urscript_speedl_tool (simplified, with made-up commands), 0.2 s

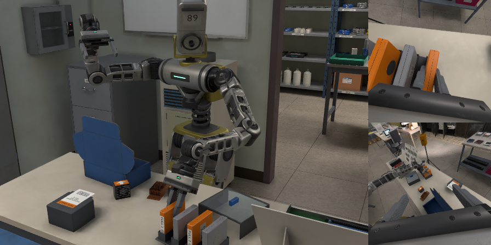R -335 261 1613, 38 56 -74, -89 -1 -46, 110. L -48 697 1149, -33 85 -41, -78 0 63, 21. Base. Camera 791, 0 32 95, 100 1 0

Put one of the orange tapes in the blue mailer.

right: speedl(in_tool([0.000, 0.000, 0.000, 0.00, 0.00, 0.00]), a=5)
right: rq_move(0)
left: speedl(in_tool([0.050, 0.003, -0.085, 0.00, 0.00, 0.00]), a=5)
left: rq_move(225)
set_base([0.000, 0.000, 0.00])
